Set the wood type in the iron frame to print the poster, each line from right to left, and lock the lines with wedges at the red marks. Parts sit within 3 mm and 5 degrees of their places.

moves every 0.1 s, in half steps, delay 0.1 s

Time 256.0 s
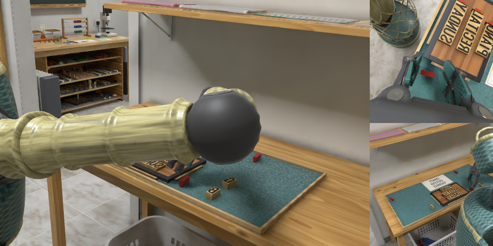C520 R502630522464591521551500586050e516554392

hold
hold
hold
R501514497
R502528496
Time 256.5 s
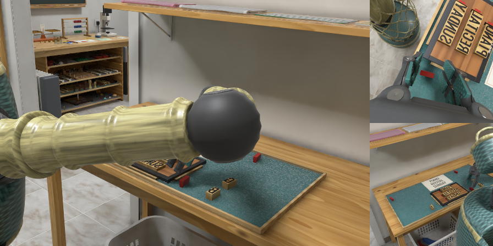C520 R502630523464591521551500586050e516554393

R503530498
R500526500
R498520501
R498516501
R500508500
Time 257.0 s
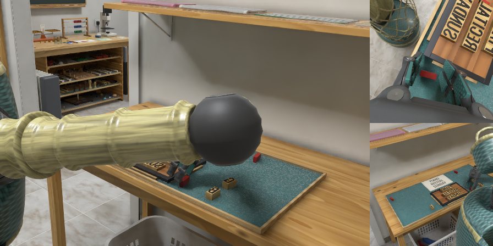C520 R502637522464591521551500586050e517556394

hold
R500500500500500500479
R498500501
hold
hold
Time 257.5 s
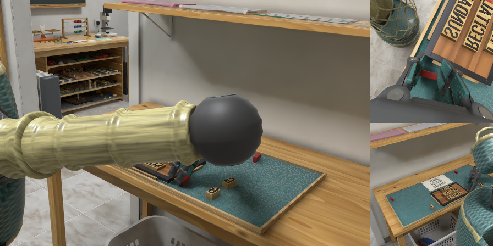C520 R503638522463591521551500586039e517556394

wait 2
R500478500
R499456503
R496448509
R489454521e501482513
R482464548498504501500e509470546
